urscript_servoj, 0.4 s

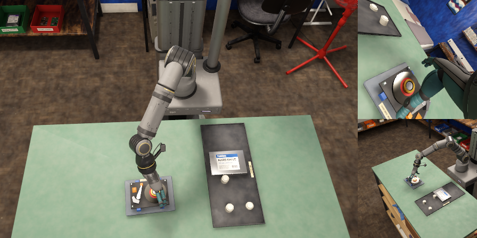R joints 6 31 -21 92 56 42 -80, 562 -119 78, 0 0 -100, 94 34 0, 81, tips 13 -27 93, 18 106 92, 3 107 93. Torso joints 520. Base. Camera 899 -90 1190, -50 5 -87, 5 100 3
servoj([0.1088, 0.5421, -0.3613, 1.6123, 0.9805, 0.7368, -1.3912])
rq_move(0)
set_thumb([0.013, -0.027, 0.093])
set_index([0.018, 0.106, 0.092])
set_middle([0.003, 0.107, 0.093])
set_torso([0.520])
set_base([0.000, 0.000, 0.0000])

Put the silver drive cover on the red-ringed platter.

servoj([0.1533, 0.5477, -0.2841, 1.5795, 0.9441, 0.9112, -1.6163])
set_index([0.018, 0.106, 0.093])
set_middle([0.003, 0.106, 0.093])
